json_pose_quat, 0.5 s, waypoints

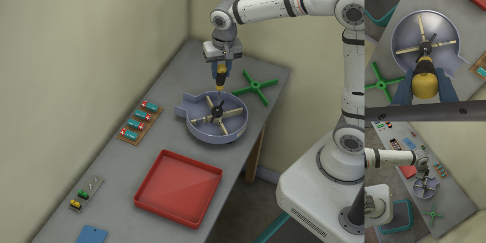R 488 116 268, 0 -1 -100, 53 85 0, 31. Base. Camera -209 954 1268, 48 -46 -75, -69 -72 0
{"arm": {"position": [0.488, 0.116, 0.268], "rotation": [0.001, 0.274, 0.962, -0.003], "gripper": 0.031}, "base": [0.000, 0.000, 0.000]}

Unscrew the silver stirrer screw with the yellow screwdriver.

{"arm": {"position": [0.491, 0.118, 0.268], "rotation": [0.004, 0.770, 0.637, -0.002], "gripper": 0.000}}
